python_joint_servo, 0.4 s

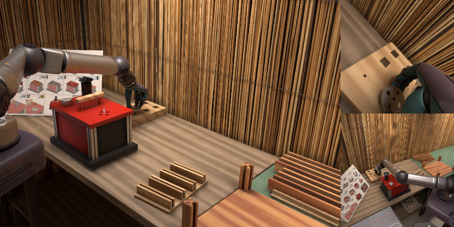R joints -28 89 -74 54 97 43 -30, 795 24 69, 0 0 -100, 100 -8 0, 43, tips 15 15 124, 24 72 125, 6 73 125, -10 40 61, -21 40 55. Torso joints 785. Base. Camera -473 -705 654, 84 37 -39, 41 -91 2
arm.servo_j([-0.486, 1.555, -1.283, 0.949, 1.695, 0.757, -0.517])
arm.gripper.move(0.043)
arm.move_thumb(0.015, 0.015, 0.124)
arm.move_index(0.024, 0.072, 0.125)
arm.move_middle(0.006, 0.073, 0.125)
arm.move_ring(-0.010, 0.040, 0.061)
arm.move_little(-0.021, 0.040, 0.055)
torso.move(0.785)
base.move(0.000, 0.000, 0.000)

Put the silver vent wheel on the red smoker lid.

arm.servo_j([-0.609, 1.371, -1.337, 1.227, 1.677, 0.874, -0.652])
arm.gripper.move(0.028)
arm.move_thumb(0.016, 0.032, 0.121)
arm.move_index(0.023, 0.062, 0.123)
arm.move_middle(0.006, 0.063, 0.122)
arm.move_ring(-0.010, 0.041, 0.056)
arm.move_little(-0.021, 0.041, 0.052)
torso.move(0.787)
